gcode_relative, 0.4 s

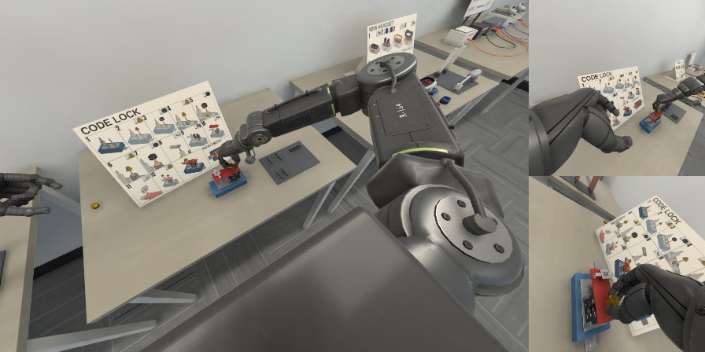R 515 -140 104, 2 3 -100, 67 74 3, 14, tips 13 25 104, 20 51 105, 5 52 105, -8 36 47, -18 35 43. L 475 234 299, -26 -72 -64, -94 34 0, 25, tips 13 -14 104, 13 -66 106, 5 -36 62, -9 -34 56, -18 -33 50. Base. Camera 115 -36 618, 48 -29 -83, -52 -86 0

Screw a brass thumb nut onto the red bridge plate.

T1 G91 G1 X0.0 Y0.0 Z-2.7 A0.0 B0.0 C0.0 S0.3
T2 G91 G1 X0.0 Y0.0 Z0.0 A0.0 B0.0 C0.0 S24.9
